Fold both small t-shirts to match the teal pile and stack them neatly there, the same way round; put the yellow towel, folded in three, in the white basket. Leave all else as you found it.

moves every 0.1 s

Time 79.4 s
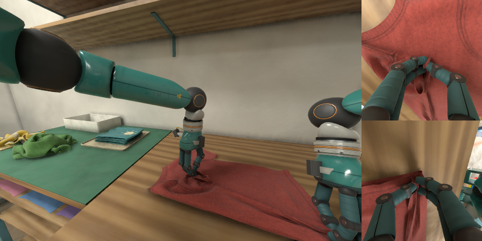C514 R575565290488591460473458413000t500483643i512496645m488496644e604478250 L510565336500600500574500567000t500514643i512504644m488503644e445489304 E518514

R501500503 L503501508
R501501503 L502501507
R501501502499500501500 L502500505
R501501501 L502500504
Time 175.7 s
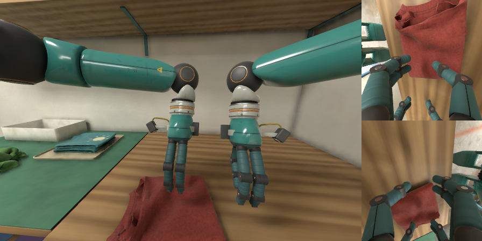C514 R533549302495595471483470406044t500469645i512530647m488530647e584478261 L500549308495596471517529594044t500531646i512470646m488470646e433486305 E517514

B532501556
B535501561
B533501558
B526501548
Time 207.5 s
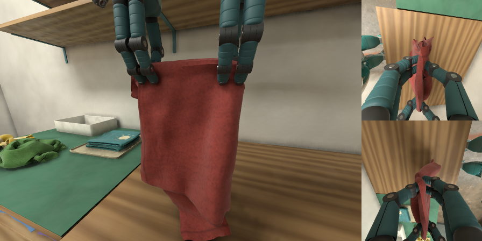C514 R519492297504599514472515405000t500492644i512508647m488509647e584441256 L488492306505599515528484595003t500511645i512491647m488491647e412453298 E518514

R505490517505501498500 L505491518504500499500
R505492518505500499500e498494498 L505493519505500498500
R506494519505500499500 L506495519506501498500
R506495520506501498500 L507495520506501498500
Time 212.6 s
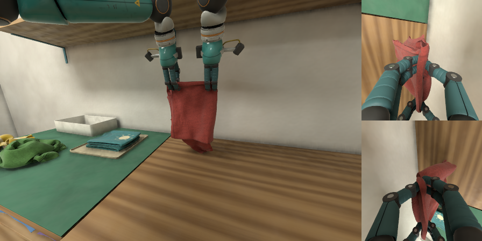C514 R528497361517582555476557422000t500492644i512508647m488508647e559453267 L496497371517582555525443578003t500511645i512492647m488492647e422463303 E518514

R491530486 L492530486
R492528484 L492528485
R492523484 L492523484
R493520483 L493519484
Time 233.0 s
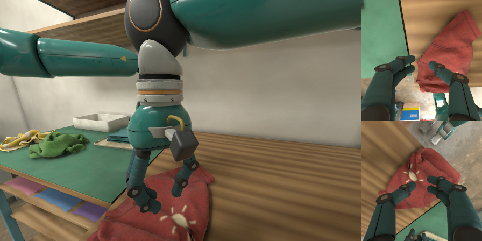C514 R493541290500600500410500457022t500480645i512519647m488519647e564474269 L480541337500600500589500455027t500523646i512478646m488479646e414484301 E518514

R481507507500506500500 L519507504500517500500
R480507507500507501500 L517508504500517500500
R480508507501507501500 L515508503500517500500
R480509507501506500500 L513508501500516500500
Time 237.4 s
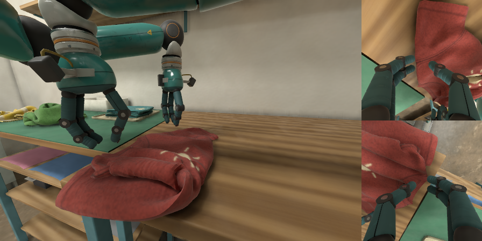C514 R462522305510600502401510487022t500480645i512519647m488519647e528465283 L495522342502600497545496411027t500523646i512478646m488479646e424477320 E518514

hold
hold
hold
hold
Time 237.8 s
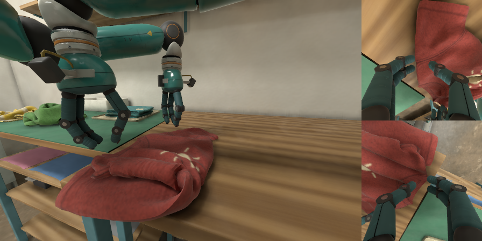C514 R462522305510600502401510487022t500480645i512519647m488519647e528465282 L495523342502600497545497411027t500523646i512478646m488479646e424477320 E518514

R500502500500502500500t500502500i500498500m500498500 L500502500
R499504501500503500500t500504499i500497499m500497499 L500504500
R499506502499504500500t500502500i500498500m500498500 L500506501
R499508502499505500500t500504499i500497499m500497499 L499508501
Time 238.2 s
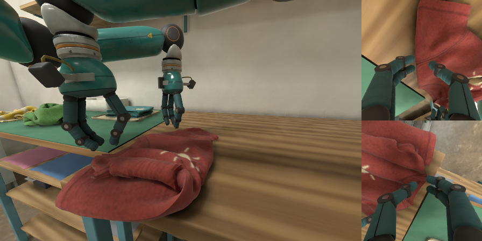C514 R462524306510600500401510492017t500482645i512517646m488517646e527466282 L495525342502600497545496411027t500523646i512478646m488479646e424478320 E518514

R499510503500507500500t500499500i500500501m500500501 L499510501
R499511502500508499500i500501500 L499511501
R500512501500508499500m500501500 L500512501500501500500
R500512501500507500500 L500512500
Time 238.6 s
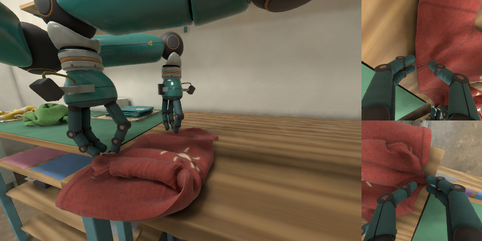C514 R462529307511599499401511503018t500482645i512517646m488517647e526469282 L495529342501600497544496410027t500523646i512478646m488479646e424480319 E518514

R500510501 L500511500
R500508500 L500509500
R500507500 L500506500
R500505500t500502500i500498500m500499500 L500505500
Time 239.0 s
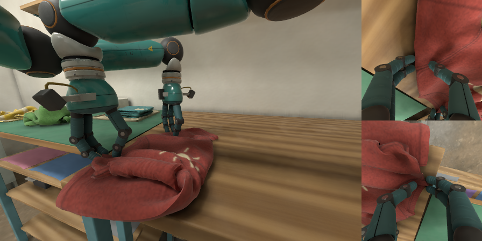C514 R462532307510599499401510505018t500481645i512517646m488516646e526471282 L495532342502600497544496410027t500523646i512478646m488478646e424482319 E518514

R500505500t500505498i500496499m500497499
Rt500508497i500494498m500494498 L500505500499500500500
Rt500507498i500495499m500495499
Rt500504500i500498500m500497500 Lt500501500i500499501m500499501
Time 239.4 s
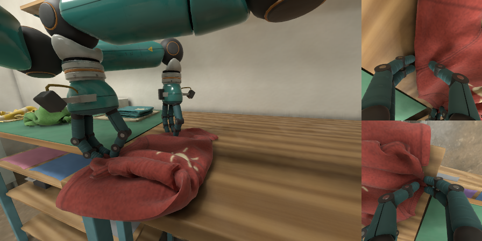C514 R462532307510599499401510505008t500487643i512512645m488512645e526471282 L495532343502600497544496410027t500523646i512478646m488479646e424482319 E518514

R500503500500500500500t500503500i500499500 Lt500498500i500501501m500501501
Rt500510496i500493497m500493497 Lt500495500i500504501m500504501
Rt500519491i500485494m500485494
Rt500520490i500484493m500484493 Lt500495500i500505500m500505500
Rt500515492i500487494m500488495 L500505499t500495500i500505500m500506500
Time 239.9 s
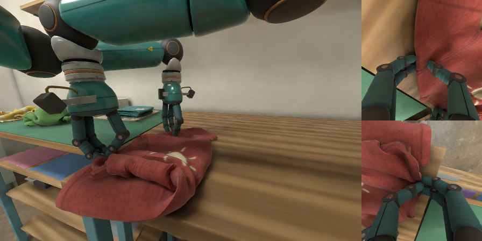C514 R462533307511599499401511505000t500496640i512507643m488502641e526472282 L495532343502600497544497410021t500518646i512481647m488481647e424481319 E518514

Ri500486494m500491496 Lt500495500i500505500
Rt500514493 Lt500495500i500505500m500505500
Ri500485494m500492497 Lt500495500i500505500m500505500
Rt500514492 Lt500495500i500505500m500505500
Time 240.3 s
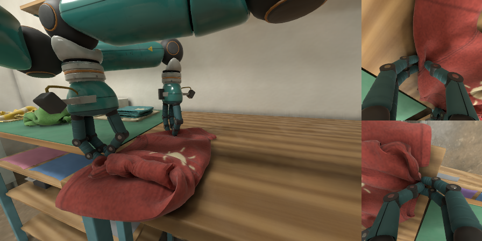C514 R462533307510599499401510505000t500497640i512507644m488500641e526472282 L495532343502600497544496410010t500513645i512486647m488487647e424482319 E518514

Rt500515492i500484494m500491496 Lt500495500i500505500m500505500
Rt500515491i500484493 Lt500495500i500505500m500505500
Rm500491495 Lt500501500i500505500m500505500
Rt500516490i500483492m500490495 Lt500501500i500505500m500505500
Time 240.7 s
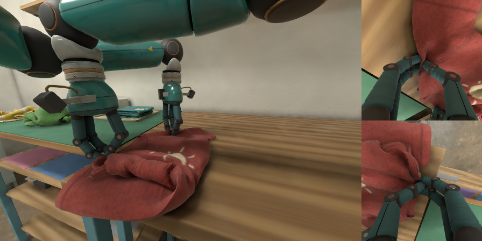C514 R462532307510599499401510505000t500497641i512506644m488500642e526472282 L495532342502600496544496410002t500510646i512491647m488491647e424482319 E518514

Li500506500m500506500
Li500506500m500506500
Li500506500m500506500
Lt500496498i500504498m500504498
Lt500484493i500511494m500512494
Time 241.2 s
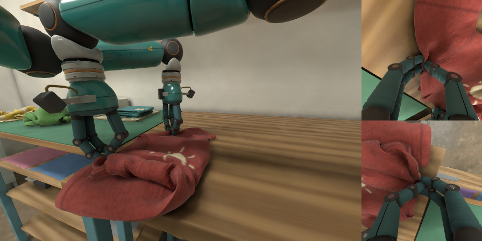C514 R462532307510599499401510505000t500497641i512506644m488500642e526472282 L495532343502600497544496410000t500512646i512496647m488496647e424482319 E518514

Lt500475487i500518489m500519489
Lt500472484i500521488m500522488
hold
Lt500474485i500520489
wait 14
R500499501 L499502500
R500497501 L499499500
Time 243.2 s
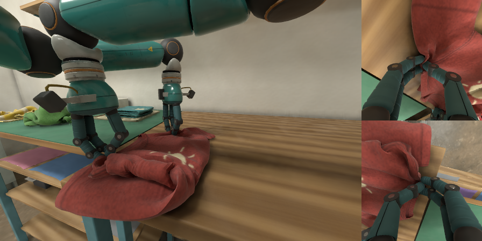C514 R462532307510599499401510505000t500497641i512506644m488499642e526471282 L495532342502600496544496410000t500509645i512497646m488497646e424482319 E518514

R500494500 L499496500
R500491500 L500492500
R500488500 L500488500501499500500
R500486500500501501500 L500486500501498500500
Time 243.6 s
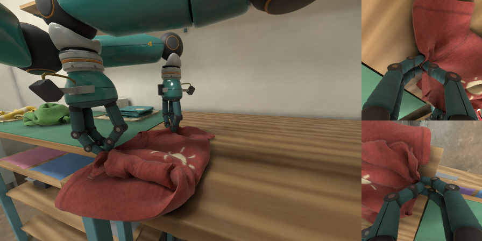C514 R462528307510599499401510505000t500497641i512506644m488499642e526470282 L495528342502600497545496411000t500509645i512497646m488497646e424480319 E518514

R501486500500502503500 L500487501501496501500
R502486500500502504500 L500488501501495501500
R503486499500502504500 L500488502501495501500
R503486499500502504500 L499488502501495501500
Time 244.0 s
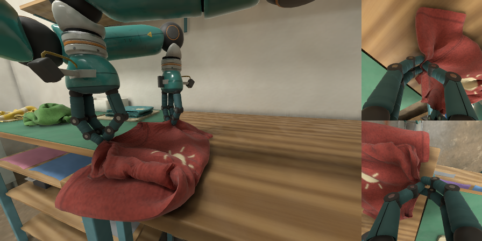C514 R462522307505600499400505508000t500497641i512506644m488499642e530467283 L495523343501600498551498414000t500509645i512497646m488497646e424477320 E518514

R503488499500502504500 L499490502501495501500
R503490499500501503500 L498492502501496500500
R502493499500501502500 L499495502500497500500
R502495500 L499496501500498500500
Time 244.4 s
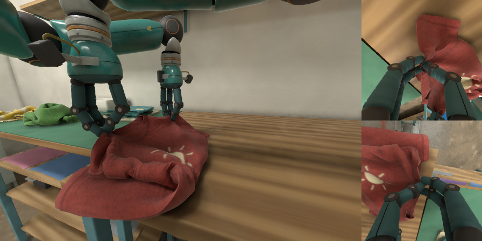C514 R463518306501600500400501510000t500497641i512506644m488499642e534466284 L494520344500600499556499417000t500509645i512497646m488497646e424476320 E518514

R501498500
R500499500500500501500
hold
hold
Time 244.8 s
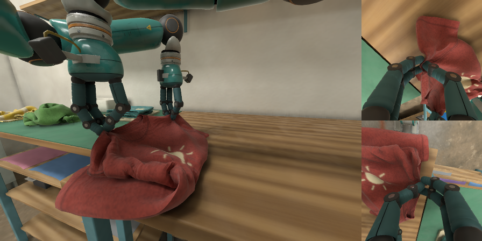C514 R464517306500600500400500510000t500497641i512506644m488499642e535466285 L494519344500600499556499417000t500509645i512497646m488497646e424475320 E518514

hold
hold
R501497500e500495501 L501498500500498500500
R503493499500501500500e502493501 L501495501500497500500e501493502
R504489499e504492501 L501492501500495500500e500488501
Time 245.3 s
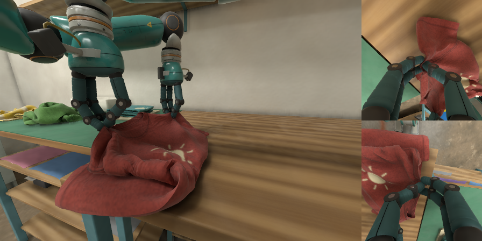C514 R464514306500600500401500511000t500497641i512506644m488499642e536463285 L494517344500600499559499419000t500509645i512497646m488497646e424474320 E518514

R505485499500501500500 L501488502501494500500e502486501
R506482499500502500500 L502487501500492500500e503490501
R507479499500502500500 L502485502500491500500e504490501
R508478499500502500500 L503484502500491500500e504486501
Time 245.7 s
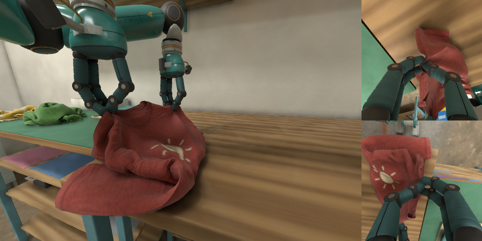C514 R467506306500600500401500513000t500497641i512506644m488499642e538459285 L495511345500600500568500427000t500509645i512497646m488497646e425469321 E518514

R508479499500502500500 L503484502500491500500e505483501
R508479499499502500500 L502484503500490500500e503484500
R508477499499502499500 L501482503500490500500
R508478500500503499500 L501483503500491500500e504487500
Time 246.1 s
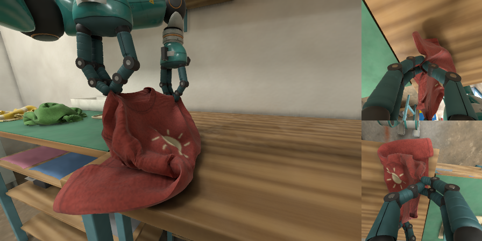C514 R471497305500600499401500516000t500497641i512506644m488499642e540454285 L496504346500600500578500437000t500509645i512497646m488497646e427462321 E518514

R508478500 L501483503500493500500e505484500
R509479500500502500500e508484498 L501482504500493500500e503485499
R509478500500502500500e509478497 L501482504500493500500e504487500
R509478500500502500500e508479496 L501482504500494500500e505485499
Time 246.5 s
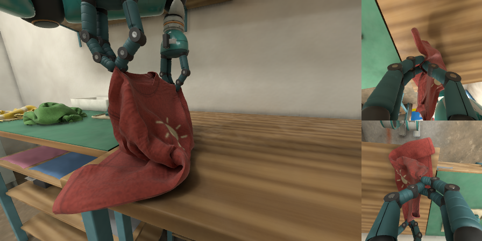C514 R474487305500600500402500519000t500497641i512506644m488499642e543447284 L496497347500600500584500445000t500509644i512497646m488497646e428456320 E518514

R509479500500502500500e507481496 L501482504500494500500e504482499
R509479501500502500500e507478494 L502482505500494500500e504485499
R509478501500503500500 L502482505500494500500e507489499
R508478501 L501482504500494500500e506486498
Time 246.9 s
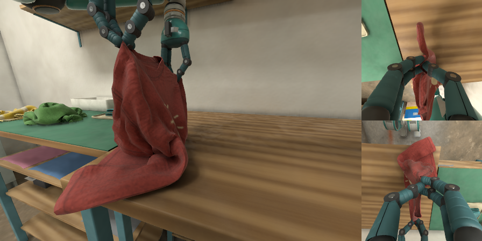C514 R478478305500600500403500523000t500497641i512506644m488499642e546438282 L497489349500600499588499453000t500509644i512497646m488497646e430450320 E518514

R508479501499502500500 L502481504500494500500e505481496
R508482501e504486495 L501482505500494500500
R507484501500502500500e505483493 L502485504500495500500
R506488501e504486494 L501490503500497500500
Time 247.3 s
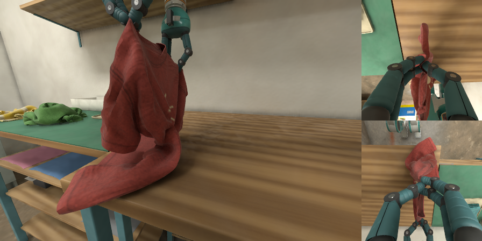C514 R481471306500600499403500525000t500498641i512506644m488499642e548433280 L498482351500600499592499460000t500509644i512497646m488497646e433444319 E518514

R503491501 L501493502501498500500e502493498
L500496501e500493498
R500499500
hold
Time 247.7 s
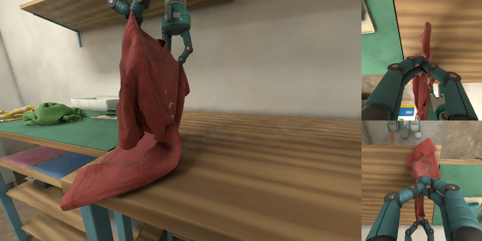C514 R482469306500600499403500525000t500498641i512506644m488499642e548431279 L498480351500600500592500461000t500509644i512497646m488497646e433442318 E518514

hold
hold
R499500499 L498500500 B501500499
R495500498 L494500499500499500500 B502499496
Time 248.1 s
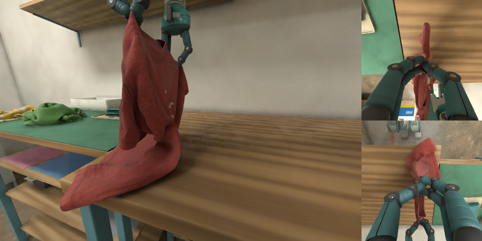C514 R482469306500600499403500525000t500498641i512506644m488499642e548431279 L497480351500600500592500461000t500509644i512497646m488497646e433442318 E518514

R491500497500499500500 L489500498499498500500 B503498493
R488500496500498500500 L485500497499497500500 B504497489
R486500494500497500500 L481500495500497500500 B506496486
R483500492500496500500 L477500494500497500500 B507496483
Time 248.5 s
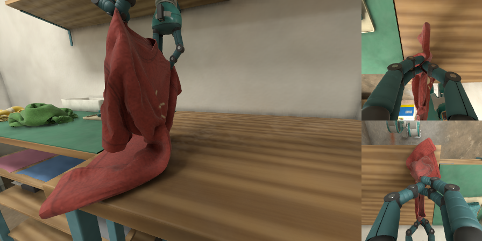C514 R476469304500600499402500522000t500498641i512506644m488499642e543431279 L490480349501600500594499465000t500509644i512497646m488497646e426442316 E518514

R480500492500496500500 L474500493500496501500 B508496481
R478500490500496500500 L471500492500496501500 B508495480
R477500489500496500500 L470500491500496500500 B509494479
R477499488500495501500 L471500490500495500500 B509494478
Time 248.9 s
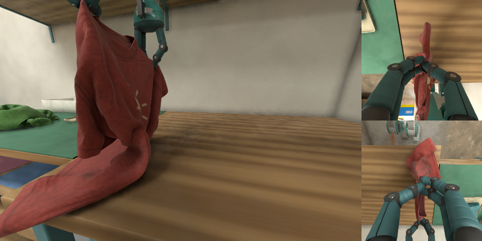C514 R467469299500600499401500516000t500498641i512506644m488499642e535431277 L477480346500600500596500471000t500509644i512497646m488497646e414443312 E518514

R478499488500495501500 L471500490500495500500 B509495477
R478500489500496500500 L471500490499496500500 B509495478
R478500488500496500500 L472500490499496500500 B509495479
R481500489500496500500 L475500490500496500500 B508495481
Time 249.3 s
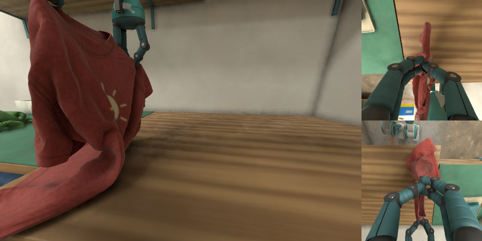C514 R457469294500600499400500509000t500498641i512506644m488499642e526431274 L465480342500600500597500477000t500509644i512497646m488497646e403443306 E518514

R484500490500497500500 L478500491500497500500 B507496483
R486500491500497500500 L481499492500497500500 B506496486
R489500493 L485500493 B505497489
R493500495500498500500 L490500495499498500500 B503498492
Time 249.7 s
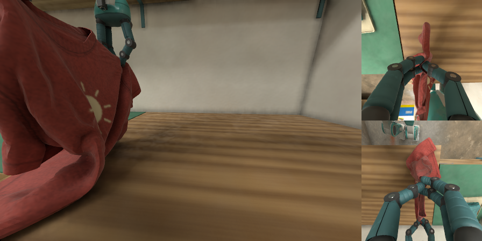C514 R452469291500600499400500505000t500498641i512506644m488499642e521431271 L458480338500600500598500481000t500509644i512497646m488497646e396443302 E517514

R496500497 L494500497 B502499495
hold
hold
hold
hold
L500500500
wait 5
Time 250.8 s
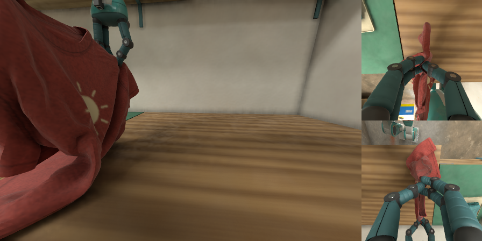C514 R451469290500600499400500505000t500498641i512506644m488499642e520431271 L457480338500600499598499482000t500509644i512497646m488497646e395443301 E518514

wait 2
R500497500 L500497500
R499491499501500500500e497503502 L500490499501500500500e501499502
R499482498e494500502 L500481499e502495503
R499475498501500500500e493493499 L500473499501500500500e503490503
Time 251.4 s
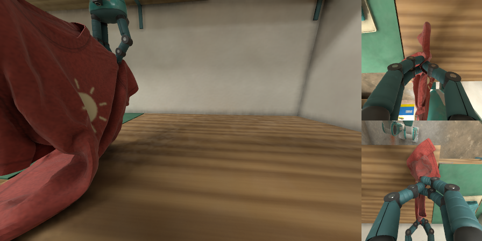C514 R451468289500600500400500504000t500498641i512506644m488499642e519434270 L457479337501600500598500482000t500509644i512497646m488497646e395446301 E518514

R500473499e492488495 L500471499e503485502
R500478499t500516491e494487495 L500477500e502485500
R500484500501500499500e496488496 L500483500501500500500e501486498
R500480500m500490495e496484494 L500480499e501483497
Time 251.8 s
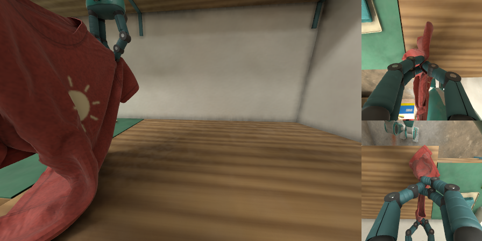C514 R451468288501600501400501505000t500498641i512506645m488499642e516438267 L456478336501600501598499482000t500509644i512497646m488497646e396449300 E518514

R499476499i500483492e496480491 L499476499e502478495
R499478499t500516490e495481490 L500477499e503479494
R500480499i500482491e495482489 L500480500500500500500e503480494
R500481500m500489494e495484488 L500482501e504482493
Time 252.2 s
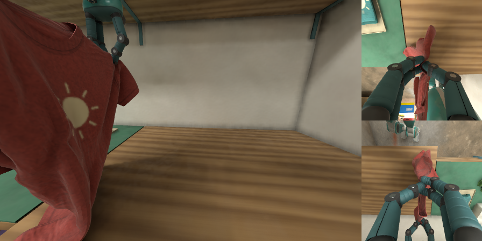C514 R450470286501600502400501504000t500498641i512506645m488499642e513442262 L456480334501600502598499482000t500509644i512497646m488497646e397452297 E518514

R500484501e494486487 L500486501e505485493
R501489503499500501500e493490486 L501492502499500500500e507488493
R501498504498500501500e495497489 L501502503498500501500e507495496
R501503503 L501506502
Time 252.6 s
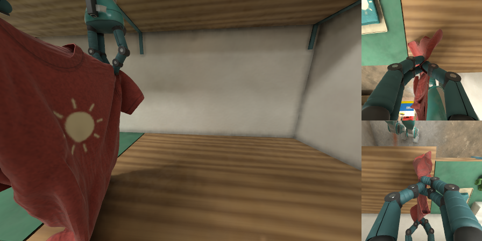C514 R450477286500600500400500504000t500498641i512506645m488499642e510449255 L456487334501600501598499482000t500509644i512497646m488497646e399458293 E518514

hold
hold
hold
L500496499500500500500
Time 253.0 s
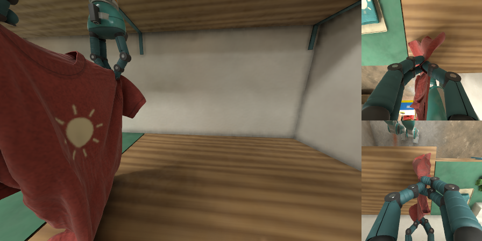C514 R450478287500600500400500504000t500498641i512506645m488499642e511450256 L456489334500600500598500482000t500509644i512497646m488497646e400459294 E518514

L500498500
R500499501
R501498503 L501499502
R503498504500501500500 L502497504500499499500e502495500
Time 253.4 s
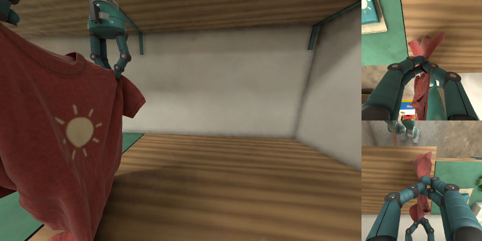C514 R450478287500600500400500504000t500498641i512506645m488499642e511450255 L456489335500600499598500482000t500509644i512497646m488497646e400459294 E518514

R504497506 L504496507500498500500e505492501
R506496508500501500500e502491498 L505496509501498500500e507492502
R507496511500501500500e503488498 L506497512501498500500e509491503
R508495512500502500500e502488497 L506495514501497500500e511488502
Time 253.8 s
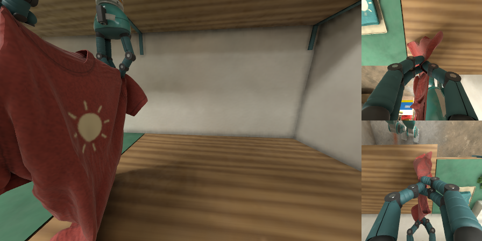C514 R453476291500600500400500506000t500498641i512506645m488499642e511447255 L458488339500600500599500485000t500509644i512497646m488497646e403456295 E518514

R508496513500502500500e501491497 L506497514500497500500e512488503
R508494513501502500500e499490496 L507494514501497499500e512487502
R507496511 L506497512e512490503
R506496509 L505496510501498500500e510493502
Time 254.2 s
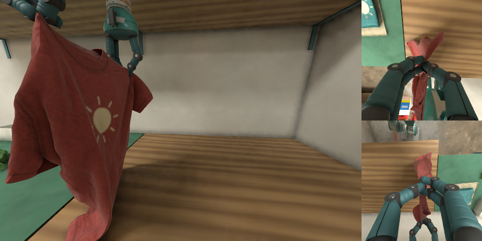C514 R456475296500600500400500509000t500498641i512506645m488499642e511443254 L461486344501600500599499488000t500509644i512497646m488497646e408451296 E518514

R504498507 L504498507e508494502
R503499505500501500500 L502499505500499500500e506495501
R501499502 L501498503e503496500
hold
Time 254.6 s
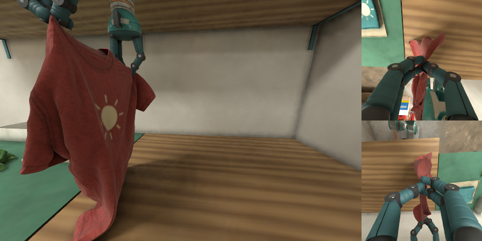C514 R457474298500600500400500510000t500498641i512506645m488499642e510442252 L462486347501600500600499490000t500509644i512497646m488497646e411449296 E518514

hold
hold
hold
hold
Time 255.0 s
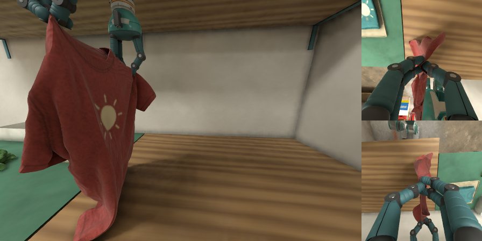C514 R457474298500600500400500510000t500498641i512506645m488499642e510443252 L462486347501600500599499490000t500509644i512497646m488497646e411449296 E518514

hold
hold
hold
hold
